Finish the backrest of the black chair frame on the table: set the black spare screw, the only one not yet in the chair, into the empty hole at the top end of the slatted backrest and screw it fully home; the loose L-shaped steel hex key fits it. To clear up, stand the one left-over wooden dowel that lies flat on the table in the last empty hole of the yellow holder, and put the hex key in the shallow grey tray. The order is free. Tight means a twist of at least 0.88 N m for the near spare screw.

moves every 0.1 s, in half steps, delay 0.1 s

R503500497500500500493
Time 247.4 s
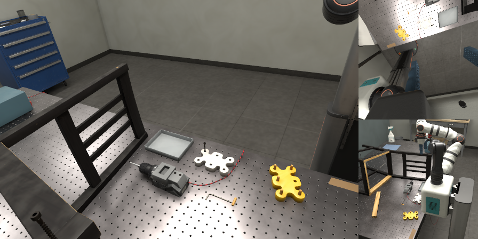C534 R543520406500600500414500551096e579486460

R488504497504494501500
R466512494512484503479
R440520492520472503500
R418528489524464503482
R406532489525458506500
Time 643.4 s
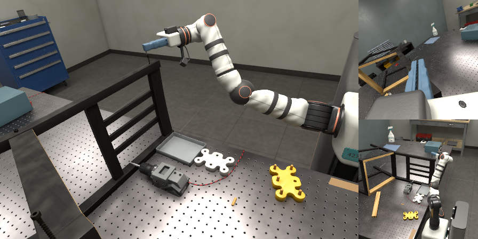C534 R464558449413502451452515586003e547597435

R506500501491472512500
R505502497494486507500
R507502496499500504500
R504506493
hold
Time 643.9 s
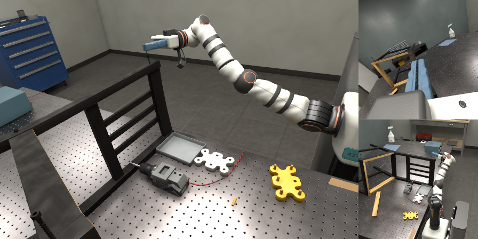C534 R464559449421493439439515578003e548596439

hold
hold
hold
R503500497
R503500497500502500500
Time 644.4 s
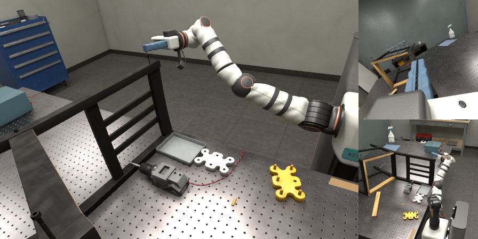C534 R465559449421492439439515577003e548596439

R503502497500504498500
R503504497500504498500
R504502499502504500500
R504502499502504500500
R504502499502504499500
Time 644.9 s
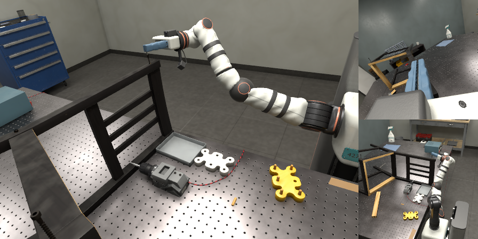C534 R465559449419493442442515580003e546600438

R505504497503504495500
R503502497504504493500
R503502497505504495500
hold
hold
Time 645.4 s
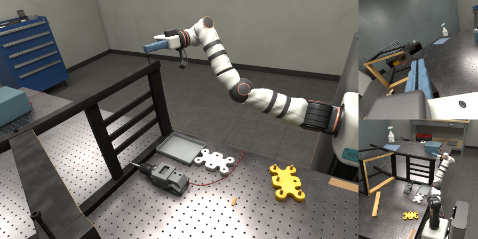C534 R465560449416498445445515583003e546600436

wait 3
R504500499
hold
hold
R502502499503500495500
R501504496507502489500
R501506496507504489500
R501506496507506489500
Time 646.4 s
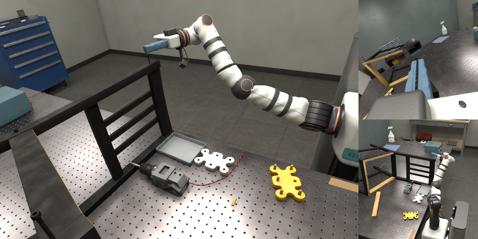C534 R465560449416502445446515583003e548596436

R500506498507516487500
R500506500509530488500
R498508500509544490500
R500506500508554492500
R500506500509562490500
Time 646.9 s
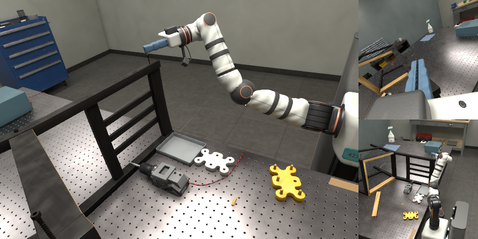C534 R464560449405513471473513595003e543605428

R500508502509572490500
R499508504509582490500
R499508506509586488500
R501508504509582488500
R501508502506566491500
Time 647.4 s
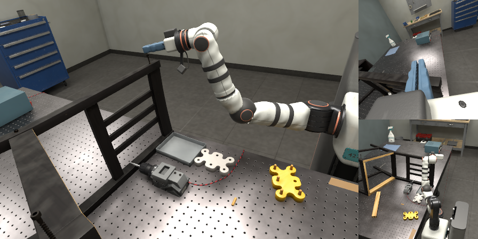C534 R464560450410520540541505591003e543606411

R503508503504554493500
R503508503504550493500
R502506500503534495500
hold
R502506500496492499500
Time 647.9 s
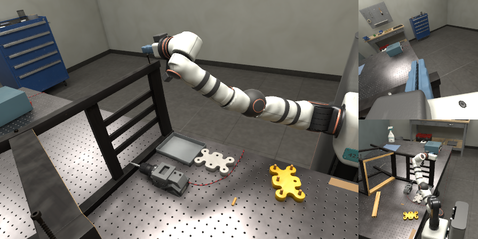C534 R464560451434520573574498567003e547595409

R502506499496474501500
R502506499496466501500
R503506497496468501500
R503504497496474501500
R503504497498478500500
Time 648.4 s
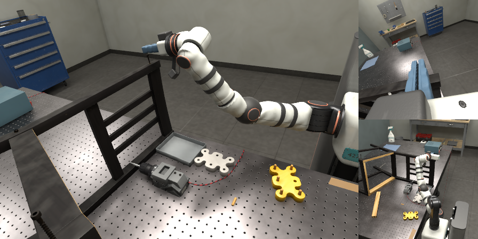C534 R464560451417520552554503584003e544605409

R503504497498486500500
hold
hold
R502496499499498498500
R502490499498488500500
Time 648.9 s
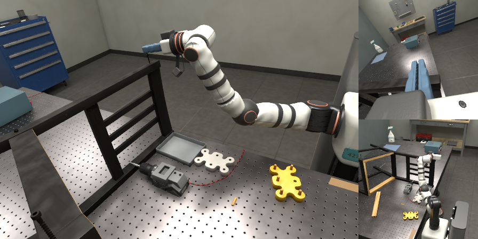C534 R464560450413520545546504588003e543605410

R500492498493456503500
R501494496490422508500
R503494497489406512500
R507494496488404516500
R510494494490424518500
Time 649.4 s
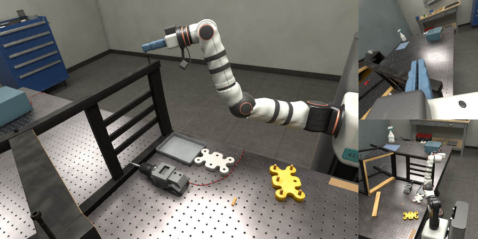C534 R463559450402517488489512599003e544602426

R511494496490452518500
R507496496490466516500
R505498497489468514500
R504500501489468514500
R506500501491472514500
